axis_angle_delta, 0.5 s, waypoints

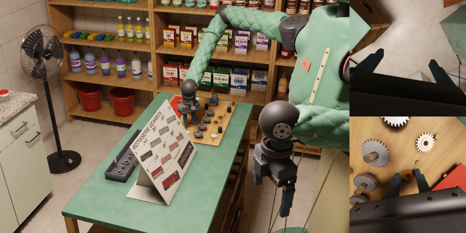R 488 -510 33, 0 -1 -100, 99 11 0, 35. L 694 580 486, 0 0 -100, 0 100 0, 110. Base. Camera 1138 1199 1135, -27 -82 -50, -94 33 -3

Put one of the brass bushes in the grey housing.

right position: 0.0 0.0 0.1; rotation: -0.02 -1.00 0.01 0.4; gripper: 0.0
left position: 0.0 0.0 0.0; rotation: -0.08 -1.00 0.05 0.1
base: 0.0 0.0 0.0
